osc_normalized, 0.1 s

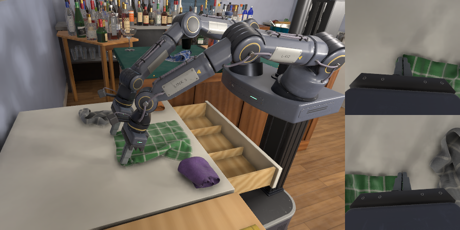R 730 -85 798, 37 0 -93, 0 -100 0, 2. L 730 96 799, 37 0 -93, 0 -100 0, 2. Base. Camera 837 680 1301, -37 -79 -49, -91 41 4

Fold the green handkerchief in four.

[-0.001, -0.001, -0.006, -0.001, -0.005, 0.000, 0.95, 0.002, 0.000, -0.004, 0.000, 0.000, 0.000, 1.00, 0.000, 0.000, 0.000]
